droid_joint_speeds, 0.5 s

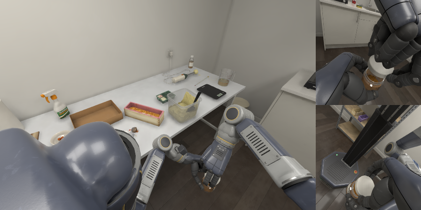R joints -24 80 -74 39 101 -114 -123, 383 125 172, 0 -1 -100, -98 -18 0, 47, tips 15 12 124, 24 74 125, 7 74 126, -10 42 56, -22 42 51. L joints 32 -3 -5 107 61 -91 -9, 389 131 104, -14 -79 -60, -98 17 -1, 44, tips 15 -14 125, 23 -73 126, 4 -72 126, -10 -43 56, -22 -41 51. Torso joints 653. Camera 86 69 677, 49 62 -61, 79 -62 0

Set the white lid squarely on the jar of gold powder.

[0.07, -0.07, -0.04, 0.24, -0.10, 0.14, 0.11, 0.67, 0.000, 0.000, 0.000, 0.000, 0.000, 0.000, 0.000, 0.000, 0.000, 0.000, 0.000, 0.000, 0.000, 0.000, 0.000, 0.00, 0.00, 0.00, 0.00, 0.00, 0.00, 0.00, 0.69, 0.000, 0.000, 0.000, 0.000, 0.000, 0.000, 0.000, 0.000, 0.000, 0.000, 0.000, 0.000, 0.000, 0.000, 0.000, 0.000]
